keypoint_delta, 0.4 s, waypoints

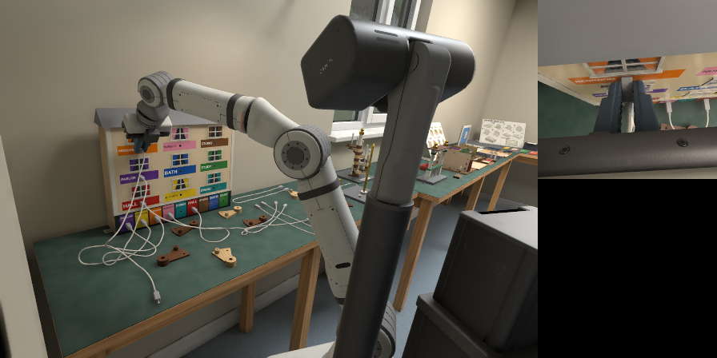R -349 214 816, -43 77 48, 74 -1 67, 11. Base. Camera 1246, 3 32 95, 100 -9 0

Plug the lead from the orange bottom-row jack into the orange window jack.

R501501498487497494506497512 B500500500
